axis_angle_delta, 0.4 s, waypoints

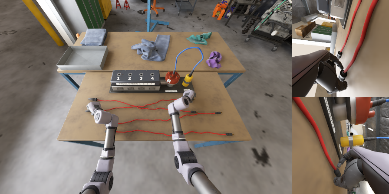R 618 -366 16, 3 -71 -71, 98 -12 16, 16, tips 14 25 124, 22 68 125, 5 43 74, -11 40 66, -27 38 60. L 518 399 17, -2 71 -71, -97 -19 -16, 20, tips 14 -22 124, 23 -71 125, 5 -44 74, -11 -40 66, -27 -38 59. Base. Head 0 59. Camera 228 0 697, 51 0 -86, 0 -100 0

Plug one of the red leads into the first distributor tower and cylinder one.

right position: -0.1 0.0 -0.1; rotation: 0.63 0.49 0.60 0.1; gripper: 1.1; thumb: 0.0 0.4 0.0; index: -0.1 -0.4 0.0; middle: 0.0 0.0 -0.1; ring: 0.0 0.0 -0.1; little: 0.0 0.0 0.0
left position: -0.1 0.0 -0.1; rotation: -0.89 0.40 -0.21 0.1; gripper: 1.5; thumb: 0.1 -0.5 0.0; index: 0.0 0.4 0.0; middle: 0.0 0.0 0.0; ring: 0.0 0.0 -0.1; little: 0.0 0.0 -0.1
